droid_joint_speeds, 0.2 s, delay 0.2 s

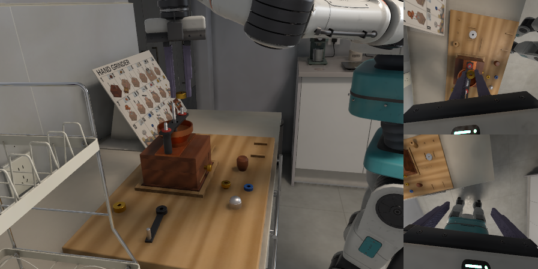R joints 127 13 -84 99 -51 97 -89, 305 7 347, 0 0 -100, 0 -100 0, 128. L joints 104 71 -86 92 95 -107 150, 439 439 228, 0 0 -100, -79 -61 0, 25. Torso joints 393. Base. Camera -36 998 415, 56 -74 -38, -81 -58 -5

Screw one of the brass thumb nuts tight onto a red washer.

[0.00, 0.00, 0.00, 0.00, 0.00, 0.00, 0.00, 0.00, -0.02, 0.01, 0.00, 0.02, 0.00, 0.02, 0.01, 1.00, 0.000, 0.000, 0.000, 0.00]
